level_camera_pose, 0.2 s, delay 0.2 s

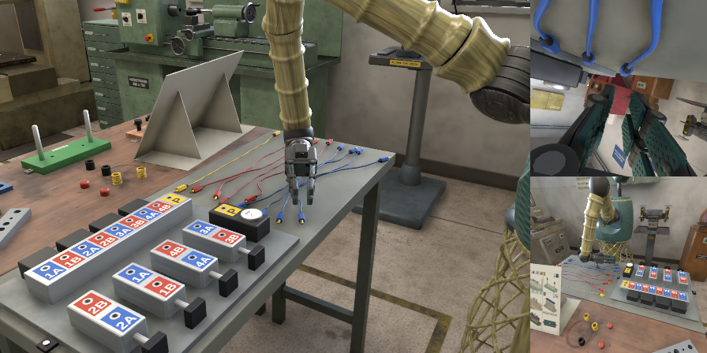R 84 488 962, -2 26 -96, 100 0 -2, 21. Camera 548, 0 42 91, 100 1 0
R521622491498526404600500498021

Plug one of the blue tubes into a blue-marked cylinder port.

R520628488498527404600501498021
